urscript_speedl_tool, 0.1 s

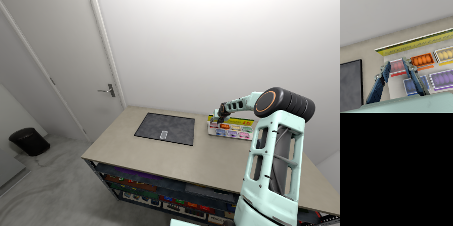R 365 606 694, 10 84 53, 98 1 -19, 42. Base. Camera 666, 0 60 80, 100 0 0

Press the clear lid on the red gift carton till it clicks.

speedl(in_tool([-0.027, 0.000, 0.043, 0.00, 0.00, 0.00]), a=5)
rq_move(178)
set_base([0.000, 0.000, 0.00])
